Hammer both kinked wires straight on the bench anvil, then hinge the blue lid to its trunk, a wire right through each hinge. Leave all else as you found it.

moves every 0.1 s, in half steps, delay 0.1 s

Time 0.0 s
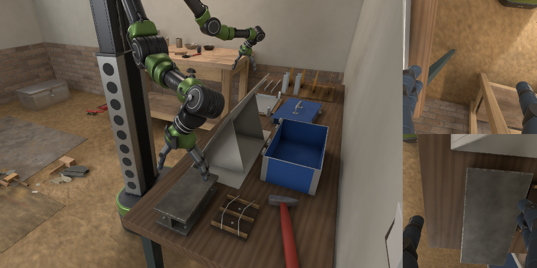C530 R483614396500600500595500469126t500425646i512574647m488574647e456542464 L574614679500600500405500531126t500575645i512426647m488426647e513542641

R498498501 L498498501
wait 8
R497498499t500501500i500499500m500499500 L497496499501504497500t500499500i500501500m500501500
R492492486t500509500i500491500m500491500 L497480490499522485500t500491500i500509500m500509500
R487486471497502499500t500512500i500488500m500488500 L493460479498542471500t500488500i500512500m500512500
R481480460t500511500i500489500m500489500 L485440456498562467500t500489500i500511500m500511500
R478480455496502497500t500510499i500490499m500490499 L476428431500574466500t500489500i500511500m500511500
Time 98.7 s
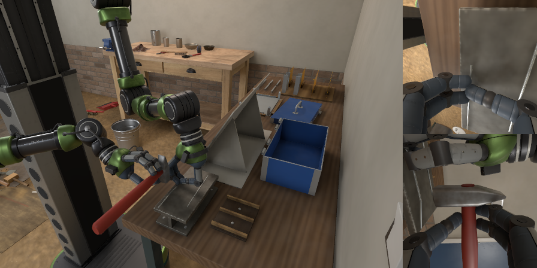C530 R467601377587495451500401511014t500483645i512514645m488514646e337583381 L482623391468595501582528450000t500503627i512493630m488494630e437587468

R513456482494498489500 Lt500486490i500515492m500514492
R524606507511502521500 L496516505505500497500t500487491i500514492m500513493
R535712522523504542500
R517604511510502519500
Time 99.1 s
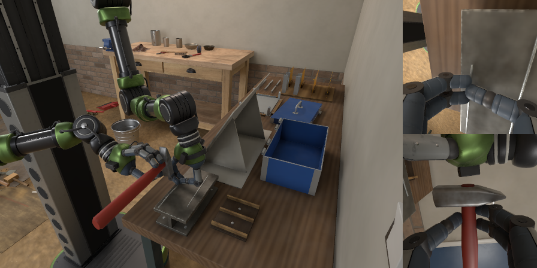C530 R470599374587493452499401512014t500483645i512514645m488514646e336583384 L482623391472596505583527451000t500503627i512494630m488494630e437587467

R487424493491498484500 Lt500486490i500515491m500514492
R461392498488498482500 L496514505
R458460516497500495500
R468534522504502507500
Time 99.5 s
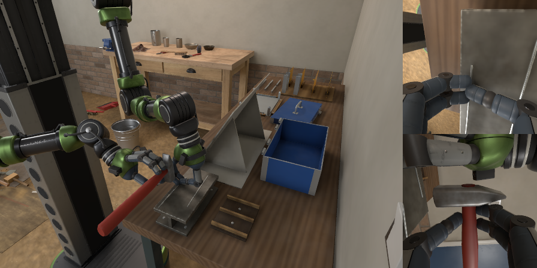C530 R469599375587493452499401512014t500483645i512514646m488514646e338584384 L482623391472596506583527451000t500503627i512494630m488494630e437587467

R484542517
hold
hold
hold
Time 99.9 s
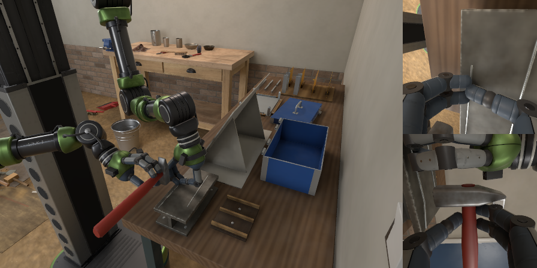C530 R467605377587497451502400510014t500483645i512514646m488514646e336583381 L482623391472596506583527451000t500503627i512494630m488494630e437587467

hold
R507446478493498488500 L496512505503500494500
R510400460488498477500 L496512505507500487500
R510398459488498477500 L496512505507500487500
R507454476494500489500
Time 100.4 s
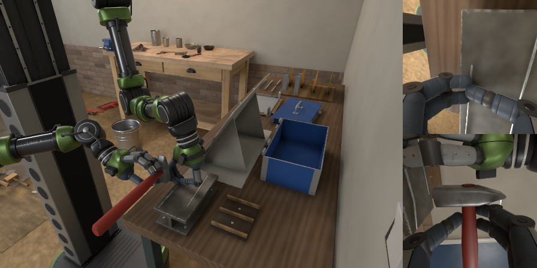C530 R468597374587490452496401513014t500483645i512514646m488514646e334583383 L482623391476597508584525452000t500503627i512494630m488494630e436587467

R521606505510502519500
R532712521522504541500 Lt500493496i500509496m500508496
R516604512510502519500
R486424496492498486500
